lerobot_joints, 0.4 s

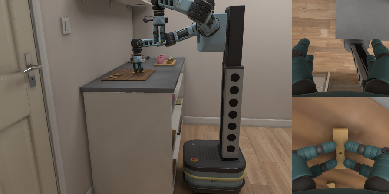R joints 68 14 -73 65 -114 91 116, 551 -68 838, 0 -1 -100, -37 93 -1, 11, tips 19 -13 109, 19 14 109, -19 14 108, -19 -13 108. L joints 144 75 -117 124 -64 104 -41, 349 291 1094, 0 0 -100, 0 -100 0, 112, tips 19 66 131, 19 -66 131, -19 -66 131, -19 66 131. Torso joints 672. Base. Camera 204 1736 1171, 16 -95 -27, -99 -15 -4
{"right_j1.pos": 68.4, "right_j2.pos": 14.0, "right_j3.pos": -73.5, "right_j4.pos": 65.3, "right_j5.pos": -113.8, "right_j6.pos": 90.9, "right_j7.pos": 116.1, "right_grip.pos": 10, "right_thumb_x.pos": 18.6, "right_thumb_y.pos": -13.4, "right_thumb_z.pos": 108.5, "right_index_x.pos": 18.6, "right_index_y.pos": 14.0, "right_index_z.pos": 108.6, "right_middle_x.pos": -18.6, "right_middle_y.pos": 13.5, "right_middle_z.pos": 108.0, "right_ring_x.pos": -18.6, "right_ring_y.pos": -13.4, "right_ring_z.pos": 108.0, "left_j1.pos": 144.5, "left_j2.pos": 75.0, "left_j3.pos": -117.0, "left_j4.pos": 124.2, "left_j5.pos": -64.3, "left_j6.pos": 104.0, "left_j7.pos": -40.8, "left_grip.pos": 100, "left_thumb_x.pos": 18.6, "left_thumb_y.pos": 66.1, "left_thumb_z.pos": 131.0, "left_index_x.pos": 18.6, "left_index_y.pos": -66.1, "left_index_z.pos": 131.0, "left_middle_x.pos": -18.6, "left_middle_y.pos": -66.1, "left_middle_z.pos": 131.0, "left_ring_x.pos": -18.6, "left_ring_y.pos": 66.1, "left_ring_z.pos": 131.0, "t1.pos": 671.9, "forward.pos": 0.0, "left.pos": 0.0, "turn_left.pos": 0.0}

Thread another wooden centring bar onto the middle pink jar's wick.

{"right_j1.pos": 63.2, "right_j2.pos": 18.8, "right_j3.pos": -72.5, "right_j4.pos": 83.8, "right_j5.pos": -116.2, "right_j6.pos": 94.7, "right_j7.pos": 147.4, "right_grip.pos": 0, "right_thumb_x.pos": 18.6, "right_thumb_y.pos": -9.5, "right_thumb_z.pos": 106.2, "right_index_x.pos": 18.6, "right_index_y.pos": 9.0, "right_index_z.pos": 105.6, "right_middle_x.pos": -18.6, "right_middle_y.pos": 9.5, "right_middle_z.pos": 105.9, "right_ring_x.pos": -18.6, "right_ring_y.pos": -9.4, "right_ring_z.pos": 105.9, "left_j1.pos": 144.5, "left_j2.pos": 75.0, "left_j3.pos": -117.0, "left_j4.pos": 124.2, "left_j5.pos": -64.4, "left_j6.pos": 104.0, "left_j7.pos": -40.9, "left_grip.pos": 100, "left_thumb_x.pos": 18.6, "left_thumb_y.pos": 66.1, "left_thumb_z.pos": 131.0, "left_index_x.pos": 18.6, "left_index_y.pos": -66.1, "left_index_z.pos": 131.0, "left_middle_x.pos": -18.6, "left_middle_y.pos": -66.1, "left_middle_z.pos": 131.0, "left_ring_x.pos": -18.6, "left_ring_y.pos": 66.1, "left_ring_z.pos": 131.0, "t1.pos": 671.9, "forward.pos": 0.0, "left.pos": 0.1, "turn_left.pos": 0.0}
